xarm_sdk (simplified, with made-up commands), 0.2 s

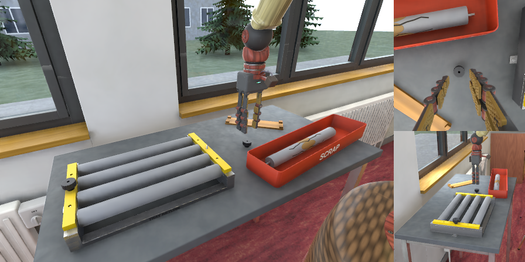R 522 -202 940, 0 0 -100, 25 97 0, 43. Camera 141 354 1254, 68 -57 -46, -66 -75 -3
arm.set_servo_cartesian([521.6, -202.3, 940.0, 179.9, 0.2, 165.3])
arm.set_gripper_position(279)

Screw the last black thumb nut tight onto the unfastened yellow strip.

arm.set_servo_cartesian([521.2, -203.5, 920.4, 179.8, 0.1, 165.3])
